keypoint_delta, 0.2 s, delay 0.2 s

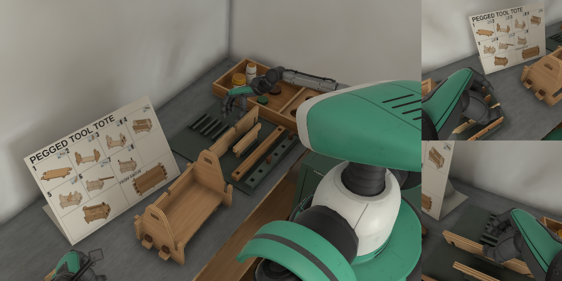R 71 990 1128, -25 91 -33, -80 0 61, 28, tips 15 26 124, 21 68 125, 4 69 126, -12 69 122, -28 71 110. L -269 937 517, 38 86 33, 65 0 -76, 20, tips 15 -22 124, 15 -71 125, 6 -44 74, -10 -40 66, -21 -39 60. Base. Camera 1131, 0 70 71, 100 0 0

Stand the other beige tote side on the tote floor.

R520525509502501497495500503t500500500i500500500m500500500r500500500l500500500 L500500500496501503502501497t500500500i500500500m500501500r500500500l501500499 B500500500
